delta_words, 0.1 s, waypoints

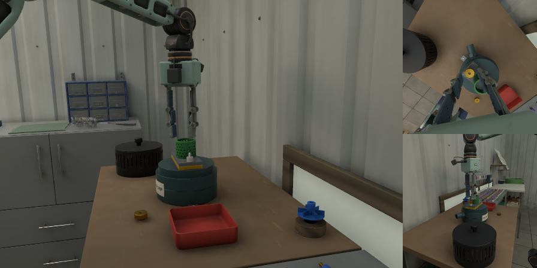R -55 160 901, 0 100 0, 94 0 -34, 43. Camera 326, 0 19 98, 100 2 0

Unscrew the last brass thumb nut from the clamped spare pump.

R left 1 down 14 near 1 ccw 1
